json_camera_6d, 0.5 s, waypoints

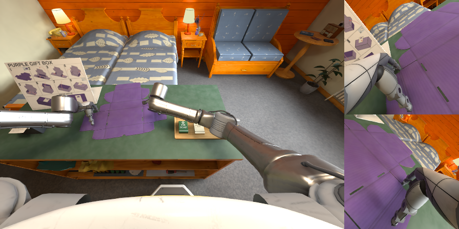R -117 -47 790, 3 66 75, -41 -67 61, 68, tips 9 -10 133, 18 101 137, 6 47 80, -11 43 72. L -500 9 748, 2 67 74, 23 72 -65, 69, tips 9 10 133, 16 -104 136, 6 -47 80, -11 -43 72. Base. Head 0 52. Camera 627, 0 -60 -80
{"right": {"position": [-0.117, -0.047, 0.790], "rotation": [-0.910, 0.332, -0.250, -0.414, -0.675, 0.611], "gripper": 0.068, "thumb": [0.009, -0.010, 0.133], "index": [0.018, 0.101, 0.137], "middle": [0.006, 0.047, 0.080], "ring": [-0.011, 0.043, 0.072]}, "left": {"position": [-0.500, 0.009, 0.748], "rotation": [0.973, -0.184, 0.137, 0.228, 0.721, -0.654], "gripper": 0.069, "thumb": [0.009, 0.010, 0.133], "index": [0.016, -0.104, 0.136], "middle": [0.006, -0.047, 0.080], "ring": [-0.011, -0.043, 0.072]}, "base": [0.000, 0.000, 0.000], "head": [-0.002, 0.909]}

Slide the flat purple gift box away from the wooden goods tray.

{"right": {"position": [-0.120, 0.018, 0.744], "rotation": [-0.871, 0.394, -0.292, -0.488, -0.634, 0.599], "gripper": 0.068, "thumb": [0.009, -0.010, 0.133], "index": [0.017, 0.102, 0.136], "middle": [0.006, 0.047, 0.081], "ring": [-0.011, 0.043, 0.072]}, "left": {"position": [-0.508, 0.048, 0.721], "rotation": [0.964, -0.210, 0.160, 0.263, 0.708, -0.655], "gripper": 0.068, "thumb": [0.009, 0.010, 0.133], "index": [0.016, -0.102, 0.137], "middle": [0.006, -0.047, 0.081], "ring": [-0.011, -0.044, 0.072]}, "base": [0.000, 0.000, 0.000], "head": [-0.003, 0.908]}
